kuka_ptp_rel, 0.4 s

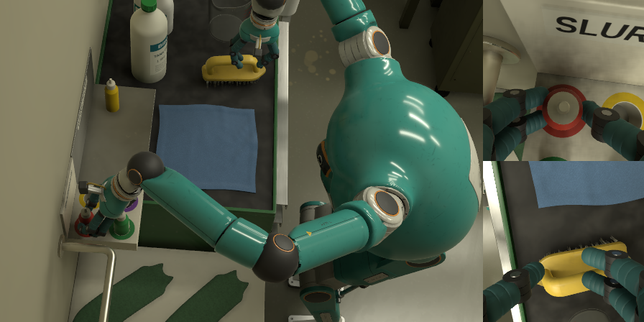R joints 153 77 -82 119 127 -98 77, 368 -156 112, 8 0 -100, 100 0 8, 32, tips 0 -25 145, 12 24 147, -12 24 147. L joints 140 71 -100 80 -86 70 -46, 694 275 66, 52 5 -85, 9 -100 0, 24, tips 0 21 145, 12 -20 146, -12 -20 146. Torso joints 376. Base. Camera 485 1044 1563, -6 -53 -84, -99 -4 10

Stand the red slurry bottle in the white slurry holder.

R: GRIP(32.2)
L: PTP_REL {A1 0.20, A2 0.01, A3 0.08, A4 -0.07, A5 0.09, A6 0.26, A7 -0.09}
L: GRIP(23.4)
L: SET_thumb({thumb_x 0.0, thumb_y 10.8, thumb_z 3.3})
L: SET_index({index_x 0.0, index_y -8.2, index_z 2.6})
L: SET_middle({middle_x 0.0, middle_y -8.4, middle_z 2.6})
